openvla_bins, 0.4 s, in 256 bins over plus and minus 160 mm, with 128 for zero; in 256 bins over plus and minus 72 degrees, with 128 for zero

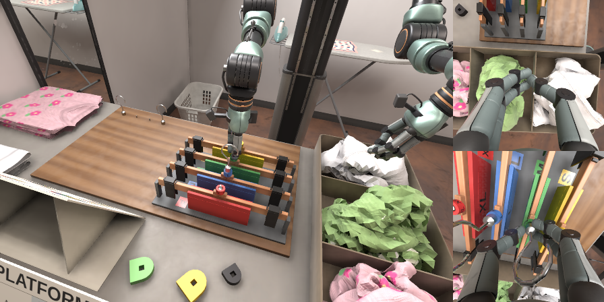R 23 1 676, -7 76 64, -3 -65 76, 10, tips 0 -14 145, 12 13 146, -12 14 146. L 370 -1 582, -46 60 66, 28 -60 75, 0, tips 0 6 144, 12 -3 146, -12 -3 146. Base. Camera 1397, 6 -76 -64

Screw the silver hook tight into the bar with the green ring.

128 128 128 129 120 121 38 128 126 128 128 129 128 128 130 128 128 128 128 128 128 128 0 128 128 128 128 128 128 128 128 128 128 128 128
